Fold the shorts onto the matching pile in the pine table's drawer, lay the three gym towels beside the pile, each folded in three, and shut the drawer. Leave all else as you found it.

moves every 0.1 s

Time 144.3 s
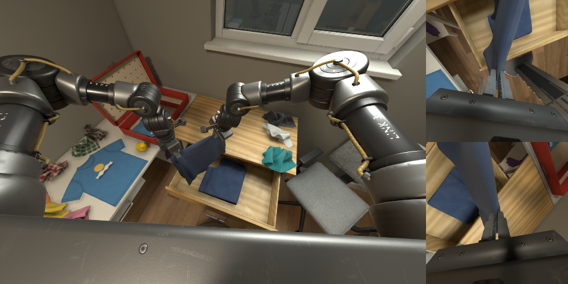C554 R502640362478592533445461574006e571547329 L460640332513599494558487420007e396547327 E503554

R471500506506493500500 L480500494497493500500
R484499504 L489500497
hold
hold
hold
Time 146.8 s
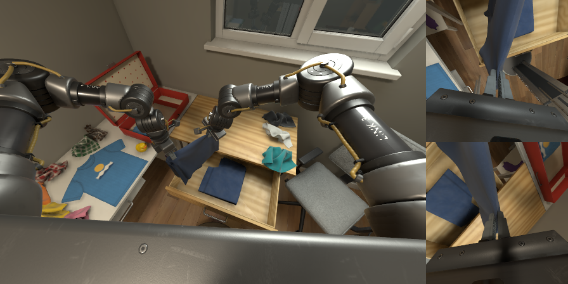C554 R494640364476590536441457568006e565548329 L455640331514599492563485424007e391548325 E503554

hold
hold
hold
hold
hold
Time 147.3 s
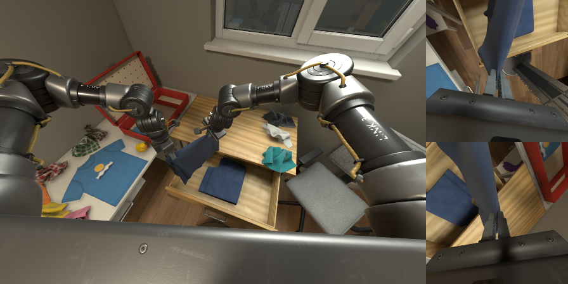C554 R494640364476590536441457568006e565548329 L455640331514599492563485424007e391548325 E503554

hold
hold
hold
hold
hold
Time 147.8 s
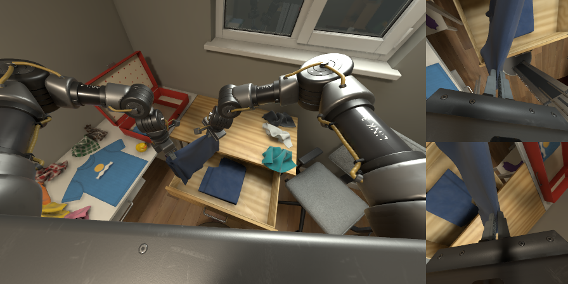C554 R494640364476590536441457568006e565548329 L455640331514599492563485424007e391548325 E503554

hold
hold
hold
hold
hold
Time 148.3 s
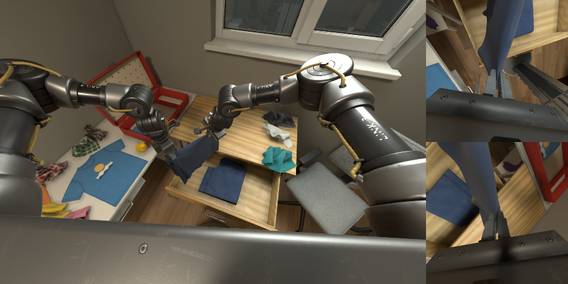C554 R494640364476590536441457568006e565548329 L455640331514599492563485424007e391548325 E503554

hold
hold
hold
hold
hold
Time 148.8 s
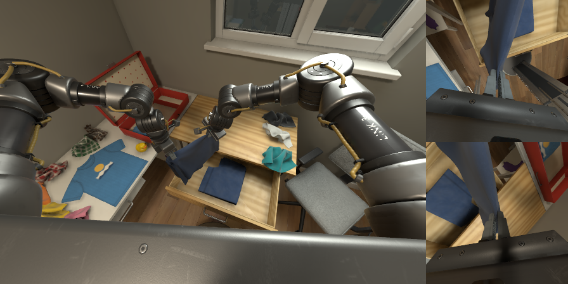C554 R494640364476590536441457568006e565548329 L455640331514599492563485424007e391548325 E503554

hold
hold
hold
hold
R502501502 L501500501
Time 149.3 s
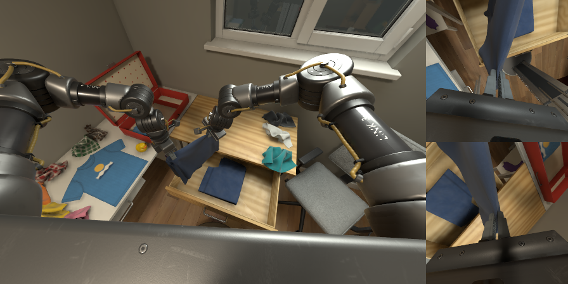C554 R494640364476590536441457568006e565548329 L455640331514599492563485424007e391548325 E503554

R504503504 L503502503
R507505506 L506505506
R508506507 L507506507
R508505506 L507505506
R505504505 L505503504
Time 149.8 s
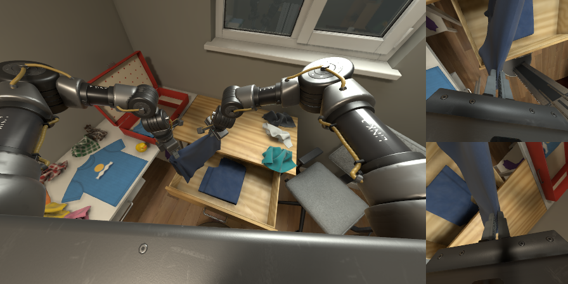C554 R497643367476590536441457568006e566550329 L458643334514599492563485424007e394550326 E503554

L502501502
R501500500 L500500500
hold
hold
hold
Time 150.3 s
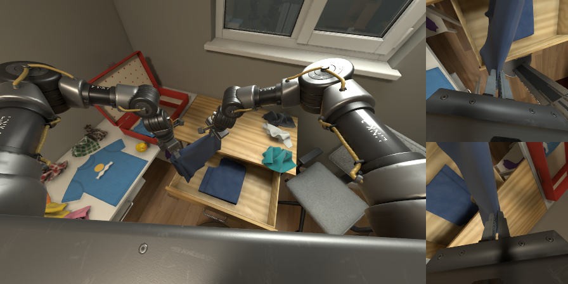C554 R498643367476590536441457568006e567550329 L458643334514599492563485424007e395550327 E503554

hold
R500501500 L500501500
R500506500e499505500 L500506499e501504501
R500514500e500513500 L500514499e501511501
R501521500e500520500 L500521499e501519501
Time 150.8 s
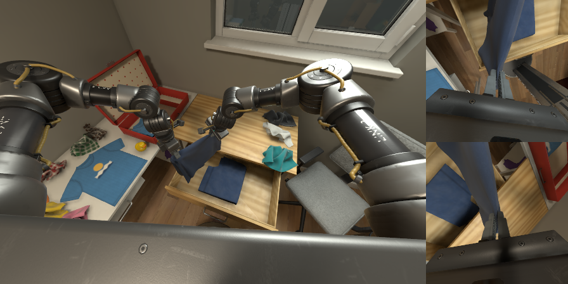C554 R498644368476590536441457568006e567550330 L458644334514599492563485424007e395549327 E503554

R501525501e500524500 L500525500e501523501
R500525500e500524500 L500525500e500524501
R500523500e500523500 L500523500e500524500
R500518500e500518500 L499518499e499519500
R500517500e500517500 L499517499e500517501
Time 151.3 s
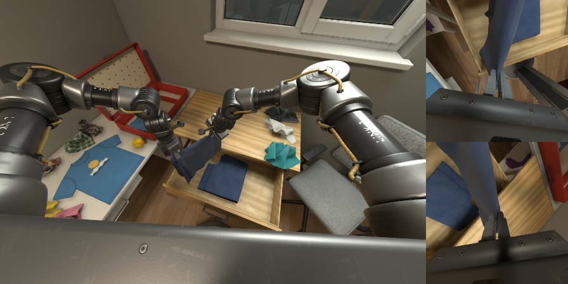C554 R498645368475590536441457568006e567551329 L458645334514599492563485424007e395550327 E503554

R500517499e500517500 L500517499e500518501
R501520500e501520500 L500520499e500521501
R501521500e501521500 L500521500e500522501
R501521500e501522500 L500521500e500522500
R500517500e500519500 L500517499e500518501
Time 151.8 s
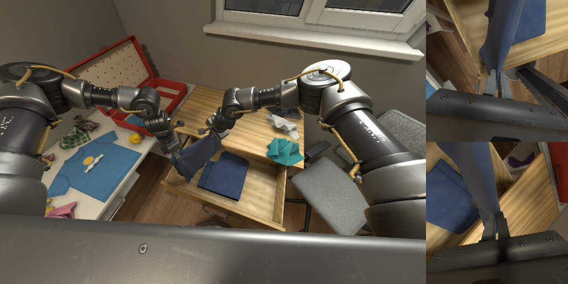C554 R498645367476590536441457568006e567550329 L458645334514599492563485424007e395549327 E503554

R500511500e501513500 L500511499e499512500
Le500504500
hold
hold
hold
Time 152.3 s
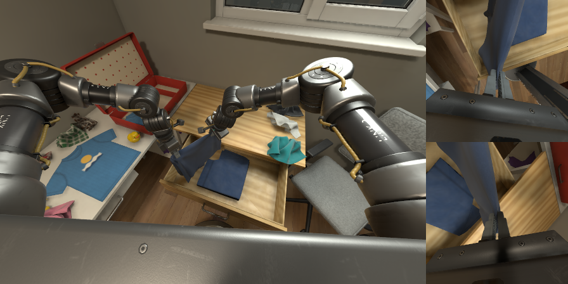C554 R498643368476590536441457568006e567550329 L458643334514599492563485424007e395549327 E503554

hold
hold
hold
hold
hold
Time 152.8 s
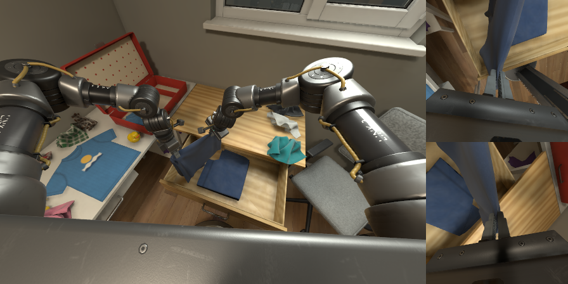C554 R498643368476590536441457568006e567550329 L458643334514599492563485424007e395549327 E503554

hold
hold
hold
hold
hold
hold
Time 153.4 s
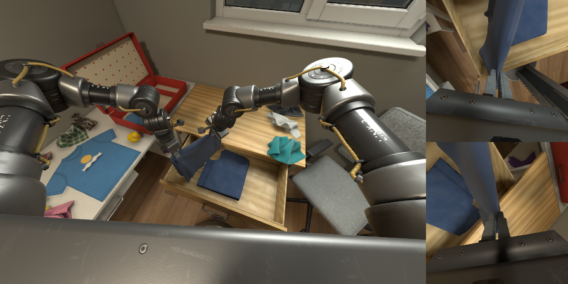C554 R498643368476590536441457568006e567550329 L458643334514599492563485424007e395549327 E503554

hold
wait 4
R499507501502498500500 L500507498498498500500
R498515502503495500500 L502515497497496501500
R499522503505493499500 L505522495495494501500
R501525505506492499500 L508525494495493500500
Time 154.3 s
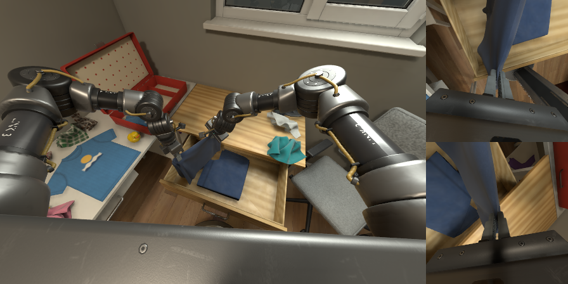C554 R497650369474589538436454562006e567554329 L460650333514598488568482429007e397553327 E503554

R503524503505492500500 L512523492496492500500
R507520501503492500500 L517519491498493500500
R514514500502493500500 L523515490499493500500
R519512498501494500500e515502499 L527512488500493500500
R522511496501494500500e520502498 L530511488500493501500
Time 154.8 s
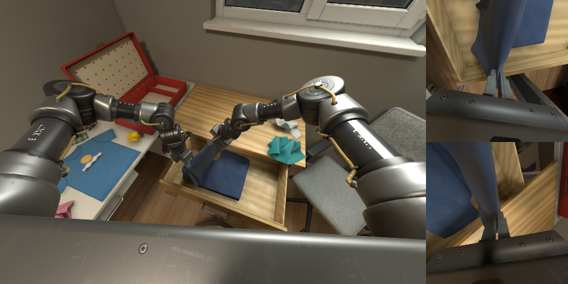C554 R503659369469587538428452551006e572560328 L470659328516598487576480438007e404563329 E503554

R523511495501493499500 L531511487500494500500
R523512495501493499500e523509496 L531512487500494500500
R520513494501494499500e524515494 L528514488500493501500
R518515495502495499500e520517494 L526516488500494501500
R517517495503495499500 L525517488501494501500
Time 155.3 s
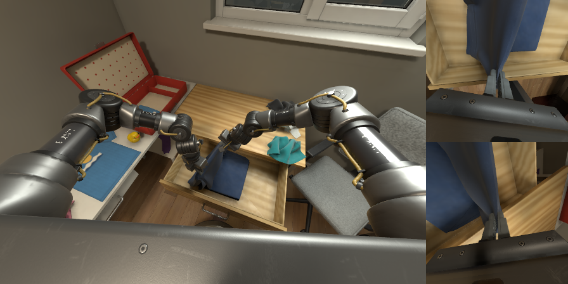C554 R512666366466587536423453543006e583566326 L484666323516598489582481446007e418571331 E503554

R515518495502494499500e514515494 L524518489501494501500
R515518495502494499500e516518492 L523518489501495502500
R515520495502495499500 L522520489501495502500
R514521495502495499500 L522520489501495502500
R511517496502496499500 L518517491501495501500
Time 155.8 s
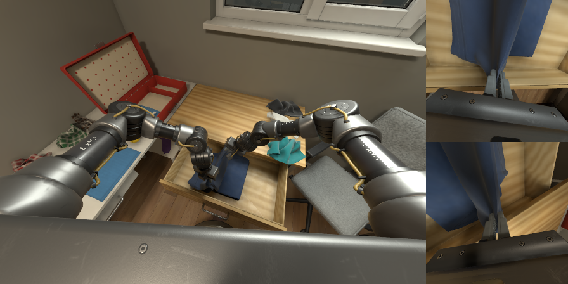C554 R520677363464587535418453532006e589574323 L497677317514599492588484455007e431581330 E503554

R507512497502497499500e508512494 L512513494e515509497
R503506499 L505507497500498500500
L502502498
hold
hold
hold
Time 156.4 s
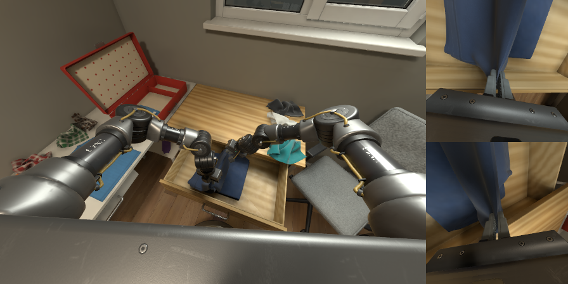C554 R522679363464586535417453530006e591577321 L499679316514599493589485457007e436583329 E503554

R503503499501499500500 L503503498500500501500
R507507498 L508508496500499501500
R511512496501498500500 L514513494501498501500
R514516496502498500500e510513492 L519515493501498502500
R516518496502497499500e513518489 L521516493501497502500
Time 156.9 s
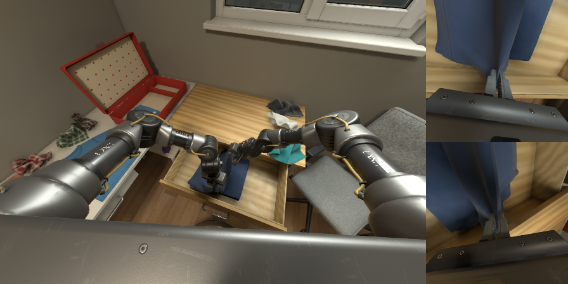C554 R526685361463586535416453527006e594581319 L505685314512599494590487459006e442587327 E503554

R518517496502497499500 L521516493501497502500
R517515497502497499500 L521516494501497502500
R517514497 L521515494500498502500
R518514498502498500500 L521514495500498501500
R519514498e512510489 L522514496501498501500
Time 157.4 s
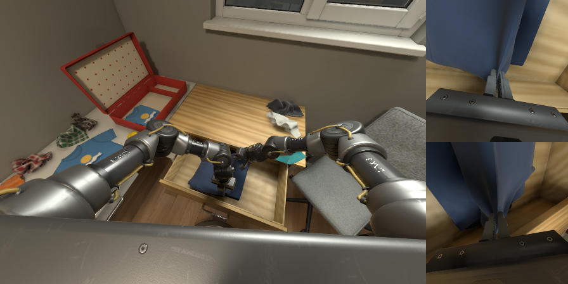C554 R535693359462585536415453522006e599586315 L516693311509600496593490463006e456593322 E503554

R521514499502499499500e513513487 L524514498501498502500e526515483
R522512501502499499500 L525513499501499502500e526517480
R523512502 L525512500501499502500e526516479
R522511503501499500500 L524511501501499502500e527513479
R519510502501499499500 L520509501e524510482
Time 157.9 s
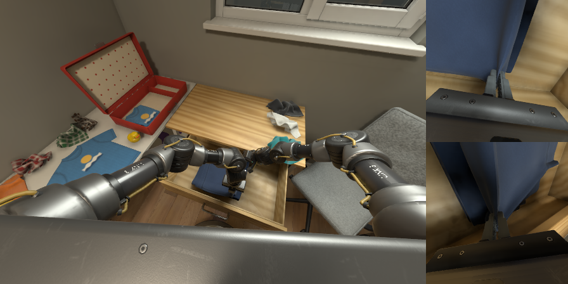C554 R546699360462585536414453519006e604591310 L528699312505600497594494465006e469601313 E503554

R514506502 L515506501500499501500e518506486
R508503501501500500500 L509503501
R503501501501500500500
hold
hold
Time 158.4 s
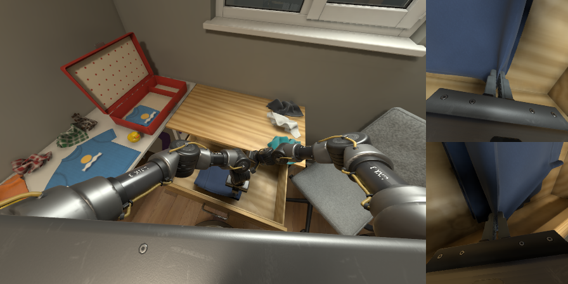C554 R549701360462585537413453519006e606592309 L531701312505600498594495466006e474602309 E503554

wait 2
R500501500500500500526 L500501499500500500526
R499502500 L500503499
hold
R500500500
R504500498 L506499498499500497500
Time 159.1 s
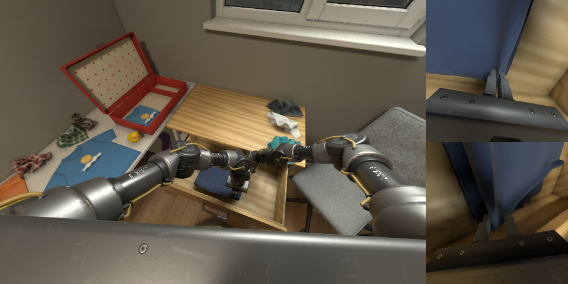C554 R549701360462585537413453519032e605593309 L531701312505600498594495466012e474603308 E503554

R509500497 L511499496498500493500
R512498495 L514498495496500490500
R512494493 L513494495496500489500
R509481491 L509480496497500490500
R506468488500501500500 L504467498498500493500
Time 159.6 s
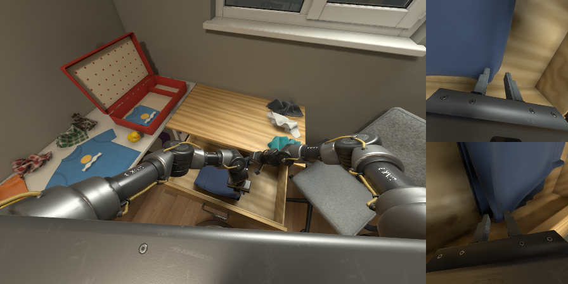C554 R554698357462585537413453519032e611589307 L537698309520598492592478466032e467604311 E503554

R506464487498505500500 L498465501e484486517
R507468485494510500503 L494470503499500499503e487485516
R507472485492512501500 L487474506
R508474485491513501500 L479476509499500500504
R508475484491514500500 L473478512
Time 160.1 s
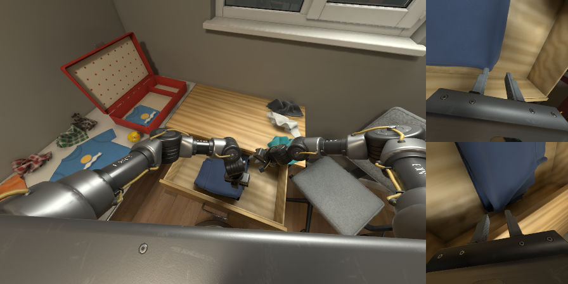C554 R558682350467588535418455537035e622577305 L532682312523597491591475467036e458597319 E503554

R508475483491514500503 L468479514
R509477482491514500500e510480498 L465480515
R510478483491514501500e509480498 L464481516500500500503
R510480483491513501500 L464483517
R511482484492513500503 L464485517
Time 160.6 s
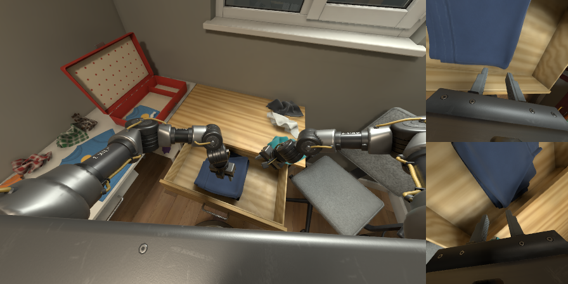C554 R563670341474593528431462562038e628568303 L515672320523597492591475467039e439592326 E503554

R512484485492514500500 L466487516500502501500
R513485486493515500500 L467488515501503502503e473484507
R514487486494515501500 L469489515502505502500
R515487487495515501503 L470489516503506502500
R516488487495516500500 L469489517503507503500
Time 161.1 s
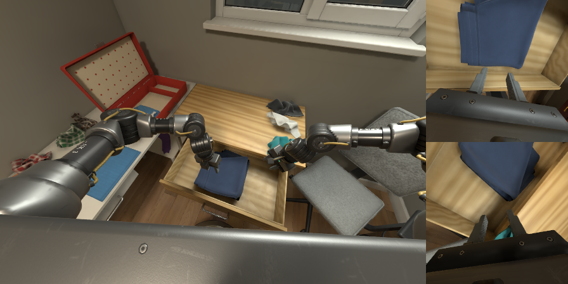C554 R570662334480595523451470582044e634562299 L498665328521598493589478460042e425584328 E503554

R516488487495516500500 L468490517504507503504
R516489487495516500500 L468491518504507503500
R516489486495516500503 L468492519503506502500e479479503
R517490487495516500500 L468492519503506503500
R519492487494516501500 L467493520503507503503
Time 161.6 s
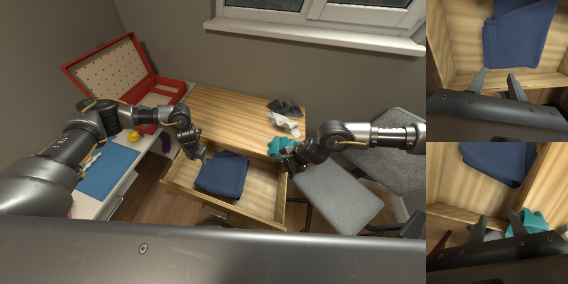C554 R579656327486597520477477595047e639558294 L481661337515599497585485449046e414575330 E503554

R519494487495515501500e509492488 L468494519503507503500
R519494488495515500503e509492489 L468496520503506502500
R515496490496512500500e507494491 L473497517503505502500
R511497493497509500500 L480499512502504502500
R506499496498505500500 L490499506
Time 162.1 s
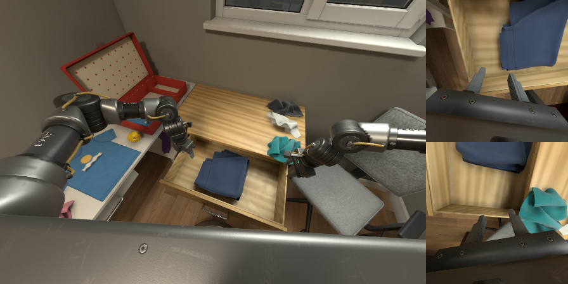C554 R587654322489598515500485599050e643554288 L467659346511599500579491440049e405571328 E503554

R503500498
hold
L500500500
hold
B500500497
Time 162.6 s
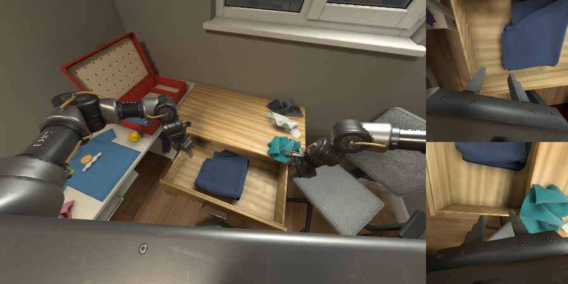C554 R588654321490598515502486599050e643554288 L466659347511599500579492439049e405570328 E503554

B500500488
B501500474
B502500460
R502501499 L502499500 B503500448
R502501499 B503500438
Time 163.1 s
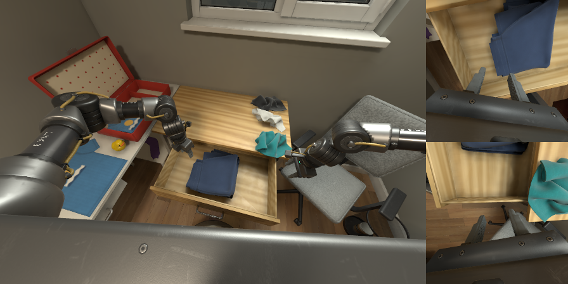C554 R588654321490598515502486599050e642554291 L466659347511599500579491439049e402570326 E503554

L502500500 B503500432
L501500500 B503500427
R500499499 B503500426
B503500427
B504500431
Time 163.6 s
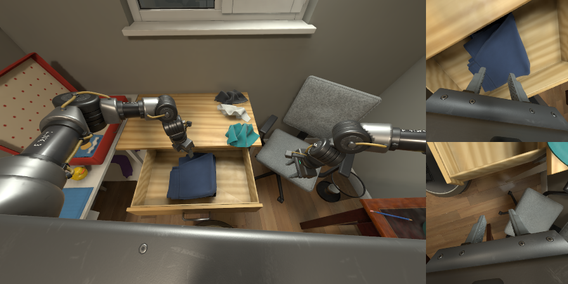C554 R588654321489598515502486599050e642554291 L466659347511599500579492439049e402570326 E503554

B504500436
B503500444
B502500455
B501500468
L498500499 B501500482
